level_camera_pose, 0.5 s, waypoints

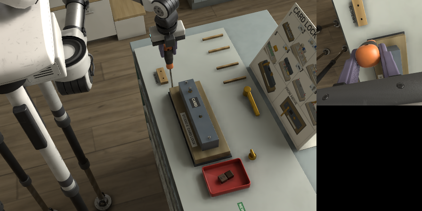R -59 959 1033, -4 99 13, 97 1 24, 32. Base. Camera 2013, -7 77 64, 100 10 0
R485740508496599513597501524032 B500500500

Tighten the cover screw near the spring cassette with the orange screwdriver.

R487739502500600500597500524023
